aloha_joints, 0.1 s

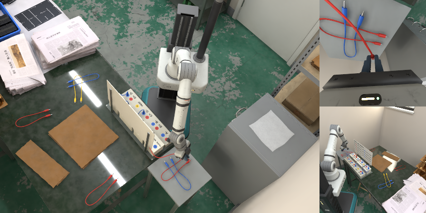R joints -2 45 100 50 33 73, 654 110 99, 18 42 -89, -92 40 0, 11. Torso joints 506. Base. Camera 1343 -179 1888, -50 4 -87, -9 99 10
[-0.031, 0.790, 1.744, 0.870, 0.569, 1.272, 0.10, 0.506, 0.000, 0.000, 0.000]

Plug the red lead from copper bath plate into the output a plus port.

[-0.086, 0.729, 1.740, 0.412, 0.624, 1.586, 0.00, 0.506, 0.000, 0.000, 0.000]
